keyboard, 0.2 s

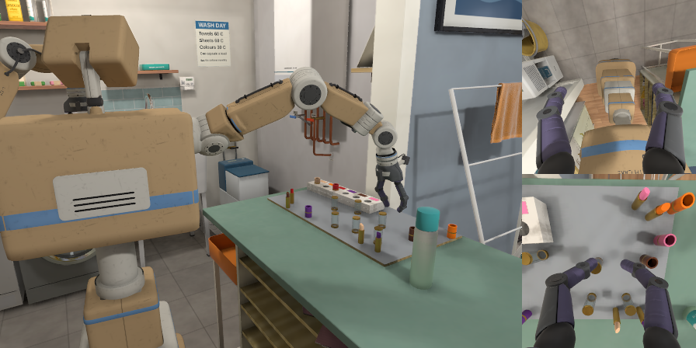R 399 411 1056, 22 97 12, 46 0 -89, 34, tips 0 -26 146, 0 25 147. L -610 216 1228, 0 100 0, 93 0 36, 126, tips 0 75 146, 0 -74 147. Base. Camera 501, -1 27 96, 100 2 0

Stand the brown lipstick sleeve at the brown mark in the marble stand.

R> d18 f1 s39 e1
